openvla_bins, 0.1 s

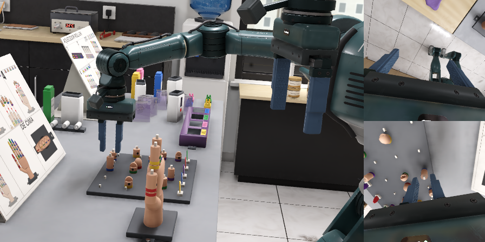R -175 63 1385, -6 96 27, -99 -8 7, 27. L 152 -12 763, -7 96 27, -19 -27 94, 110. Base. Camera 512, 7 -96 -27

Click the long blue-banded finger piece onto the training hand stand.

127 134 130 128 127 128 62 128 128 128 128 128 128 255 128 128 128
